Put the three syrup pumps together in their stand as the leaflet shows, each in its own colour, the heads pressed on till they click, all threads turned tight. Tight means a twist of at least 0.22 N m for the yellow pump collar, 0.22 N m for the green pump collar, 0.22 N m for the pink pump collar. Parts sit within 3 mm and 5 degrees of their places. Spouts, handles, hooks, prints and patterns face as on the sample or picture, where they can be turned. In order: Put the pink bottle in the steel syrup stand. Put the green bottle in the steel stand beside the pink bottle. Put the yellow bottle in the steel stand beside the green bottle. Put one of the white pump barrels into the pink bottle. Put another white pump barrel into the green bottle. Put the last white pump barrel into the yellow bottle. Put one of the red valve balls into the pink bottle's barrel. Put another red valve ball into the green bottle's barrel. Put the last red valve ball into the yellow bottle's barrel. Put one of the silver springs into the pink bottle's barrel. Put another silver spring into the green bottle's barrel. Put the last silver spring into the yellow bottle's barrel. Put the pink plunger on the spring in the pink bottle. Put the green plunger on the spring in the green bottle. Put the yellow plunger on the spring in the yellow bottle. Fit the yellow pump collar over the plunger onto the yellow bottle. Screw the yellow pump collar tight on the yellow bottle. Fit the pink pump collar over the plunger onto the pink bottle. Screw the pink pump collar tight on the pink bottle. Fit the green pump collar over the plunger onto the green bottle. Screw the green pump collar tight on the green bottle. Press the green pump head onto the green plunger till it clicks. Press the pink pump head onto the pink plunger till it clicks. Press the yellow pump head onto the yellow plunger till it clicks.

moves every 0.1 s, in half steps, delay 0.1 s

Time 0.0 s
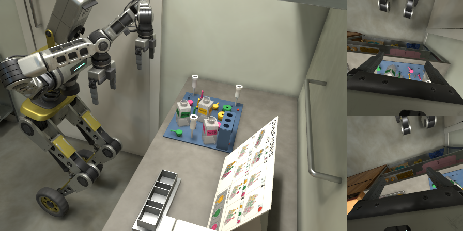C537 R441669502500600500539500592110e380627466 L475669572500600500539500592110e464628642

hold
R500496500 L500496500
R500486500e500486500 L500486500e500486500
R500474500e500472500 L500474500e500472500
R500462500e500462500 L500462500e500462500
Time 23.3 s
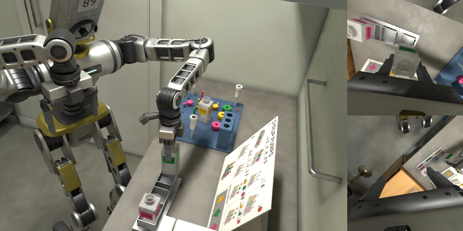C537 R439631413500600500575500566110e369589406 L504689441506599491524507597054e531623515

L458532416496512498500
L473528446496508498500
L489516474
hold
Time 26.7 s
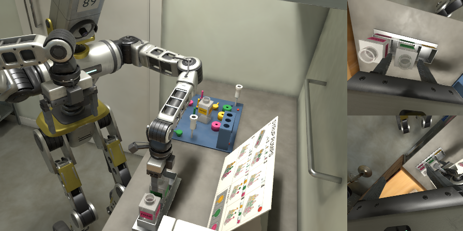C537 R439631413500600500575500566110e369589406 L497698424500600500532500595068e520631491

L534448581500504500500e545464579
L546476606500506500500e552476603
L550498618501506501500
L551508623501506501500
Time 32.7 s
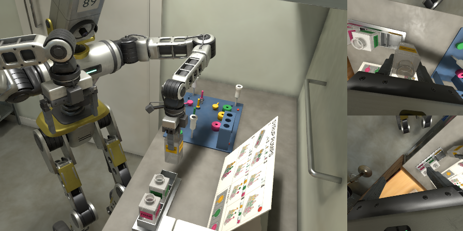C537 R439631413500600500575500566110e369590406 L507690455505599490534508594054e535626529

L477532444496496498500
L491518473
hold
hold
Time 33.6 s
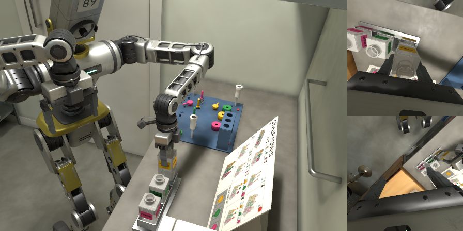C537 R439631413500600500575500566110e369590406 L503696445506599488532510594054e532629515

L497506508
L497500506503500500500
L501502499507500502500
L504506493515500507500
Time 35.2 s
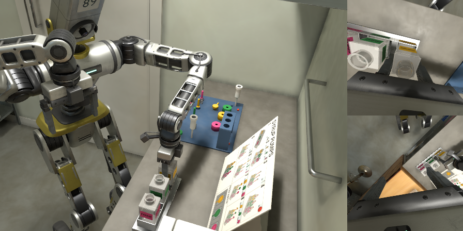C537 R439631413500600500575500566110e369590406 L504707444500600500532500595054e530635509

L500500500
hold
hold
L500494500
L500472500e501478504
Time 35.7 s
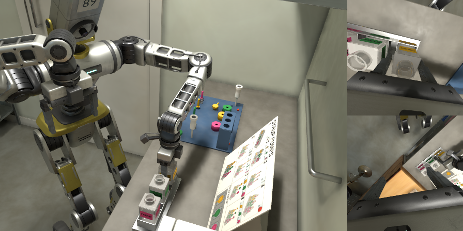C537 R439631413500600500575500566110e369590406 L504708444500600500531500595068e530636509

L500448500
L500428503
L501416504
L504398510
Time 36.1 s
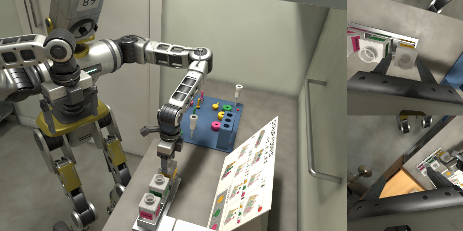C537 R439631413500600500575500566110e369589406 L504698444500600500531500595068e531630510

L508390523
L522410554
L534444584500498500479
L543490606e519502609
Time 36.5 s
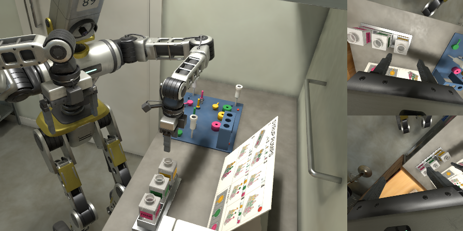C537 R439631412500600500575500566110e369589406 L506677450500600499532500595068e532621518

L544524613501498501500e514518622
L546540614503496500500e506530622
L547542616e495534627
L546544617500498500500
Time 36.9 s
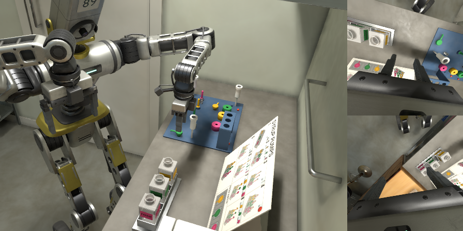C537 R439631413500600500575500566110e369590406 L516679473500600499529501596047e535624543

L544542615500498500500
L544540613
L543538606503498500500
L534530584
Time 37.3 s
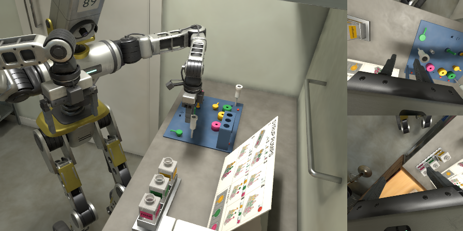C537 R439631413500600500575500566110e369590406 L525688498500600499528501596047e528633571

L523520558500498500500
L512510530500498500500
hold
hold
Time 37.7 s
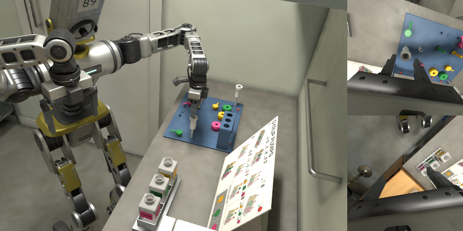C537 R439631413500600500575500566110e369590406 L530693512500600499527501596047e520637584

hold
L500500500
L500502500
L500518500
L500534500
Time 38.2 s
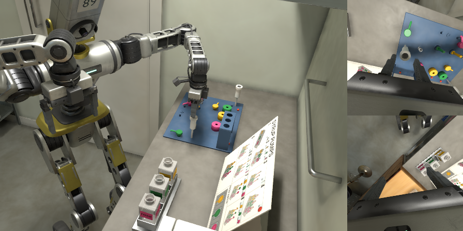C537 R439631413500600500575500566110e369590406 L530693512500600500527500596047e520637584

L499536501
L500528500
hold
L500504500
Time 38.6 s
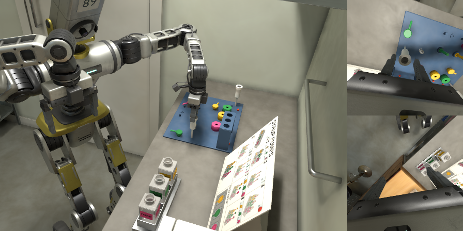C537 R439631413500600500575500566110e369590406 L530700512500600500527500596047e520637583

hold
L500500500500500500481
hold
hold
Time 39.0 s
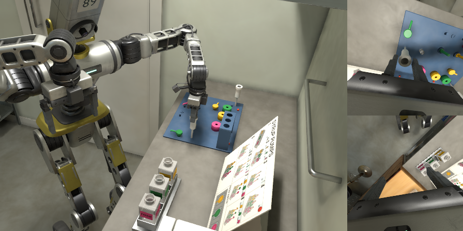C537 R439631413500600500575500566110e369590406 L530700512500600500527500596032e520637583

hold
hold
L500500500500500500496
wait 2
L495478486
L487454466
L474440433
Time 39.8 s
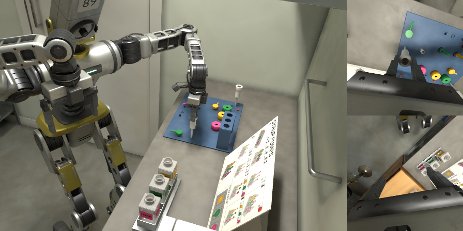C537 R440631413500600500575500566110e369590406 L530697510500600500527500596031e521637583

L465436406500502500500e551466403
L460436392e550452385
L458436387500502500500
L457436389
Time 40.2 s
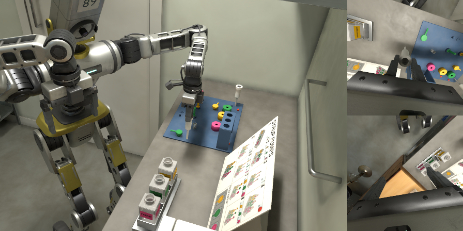C537 R439631412500600500575500566110e369590406 L522683490500600500528500596031e531630565

L457434389
L457434389
L458436387500502500500
L456444385e476458379
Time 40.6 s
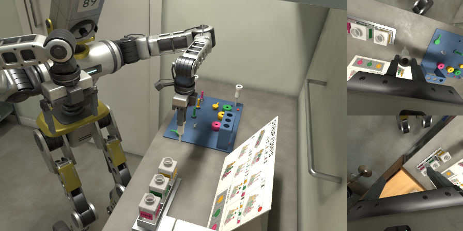C537 R439631413500600500575500566110e369590406 L513669466500600500528500596031e534620538

L456454382497502500500e464462382
L454470377497502500500e454474380
L453484376
L453494373499502499500
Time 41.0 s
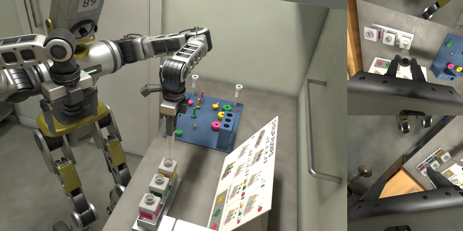C537 R439631413500600500575500566110e369589406 L504660440500600500529500596031e527613511

L453500373499504499500
L457506383
L461508393
L472520416
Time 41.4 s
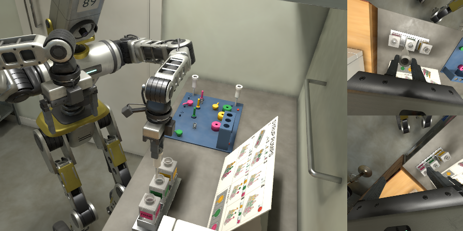C537 R439631412500600500575500566110e369589406 L494660414500600501531499595031e511613486

L483536447
L495536474
hold
L501504499500502500500
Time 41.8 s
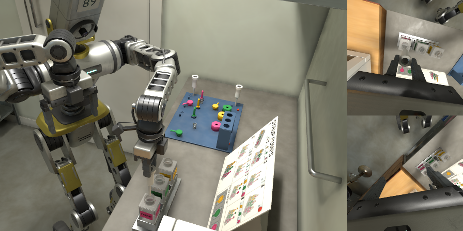C537 R440631413500600500575500566110e369589406 L490666404500600500531500595031e498618475

hold
hold
L501504501
L501524501
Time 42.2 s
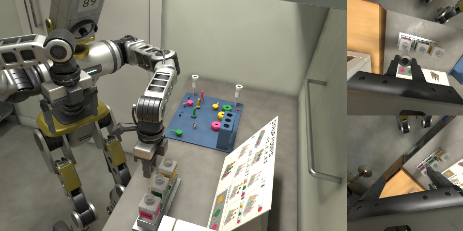C537 R439631413500600500575500566110e369590406 L490666404500600500532500595031e498618475

L501546499
L501564499
L500572500
L500570500
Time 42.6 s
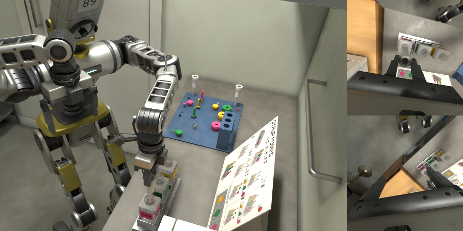C537 R439631412500600500575500566110e369590406 L490677404500600500532500595031e500623475

L500564500
L500556500
L500552500
L500540500
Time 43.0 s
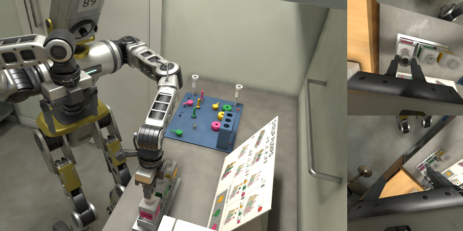C537 R439631413500600500575500566110e369590406 L490690404500600500532500595031e502630475

L500526500
L500512500
hold
hold
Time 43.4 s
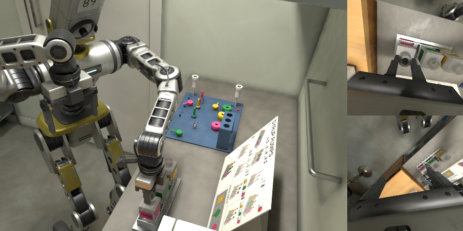C537 R439631413500600500575500566110e369590406 L490695404500600500532500595031e502633474

L500500500500500500513
hold
hold
hold
L500496500
